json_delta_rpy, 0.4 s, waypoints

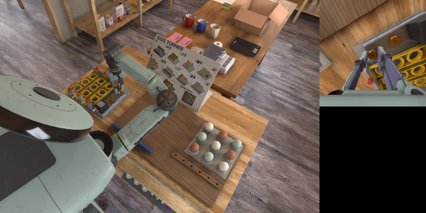R 552 336 82, 0 0 -100, -96 28 0, 25. Base. Camera 144 -388 985, 44 41 -80, 73 -68 4

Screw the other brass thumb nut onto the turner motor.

{"arm": {"position": {"x": 0.0, "y": 0.0, "z": -10.0}, "grip": 0.00}, "base": {"forward": 0.1, "left": 0.1, "turn_left": 0.0}}
